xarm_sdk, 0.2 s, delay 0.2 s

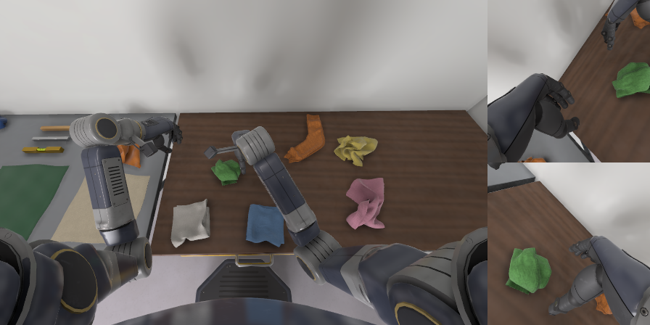R 484 12 914, 2 0 -100, 98 19 2, 96, tips 15 -12 123, 21 105 124, 4 106 125, -13 107 122, -28 101 104. L 493 226 963, 10 -6 -99, -86 50 -12, 25, tips 15 -27 124, 21 -67 125, 4 -66 125, -13 -67 122, -28 -69 109. Base. Head 0 57. Camera 103 1 1470, 54 0 -84, 0 -100 0
right.set_servo_cartesian([484.0, 12.4, 913.9, 178.7, 0.0, 101.1])
right.set_gripper_position(850)
right.move_thumb(15.2, -12.2, 122.8)
right.move_index(20.9, 105.1, 124.4)
right.move_middle(3.8, 106.4, 125.4)
right.move_ring(-12.5, 106.7, 122.0)
right.move_little(-27.5, 101.1, 104.0)
left.set_servo_cartesian([492.9, 226.4, 963.0, -173.1, -0.1, -120.1])
left.set_gripper_position(218)
left.move_thumb(14.8, -26.9, 124.2)
left.move_index(21.1, -66.7, 125.4)
left.move_middle(3.8, -66.4, 125.2)
left.move_ring(-12.6, -66.8, 121.8)
left.move_little(-27.8, -68.9, 109.1)
base.move(0.0, 0.0, 0.0)
head.move(-0.1, 57.4)

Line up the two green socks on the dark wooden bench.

right.set_servo_cartesian([480.1, 43.6, 897.4, 179.3, 0.1, 97.0])
right.move_thumb(15.2, -12.3, 122.8)
right.move_index(20.9, 105.6, 124.7)
right.move_middle(3.9, 106.7, 125.3)
right.move_ring(-12.5, 106.8, 122.0)
right.move_little(-28.3, 104.0, 102.6)
left.set_servo_cartesian([500.1, 251.4, 962.1, -172.1, -0.2, -125.1])
left.set_gripper_position(217)
left.move_thumb(14.7, -26.9, 124.2)
left.move_index(21.3, -67.1, 125.3)
left.move_middle(3.8, -66.8, 125.1)
left.move_ring(-12.3, -67.0, 121.8)
left.move_little(-27.3, -68.9, 108.7)
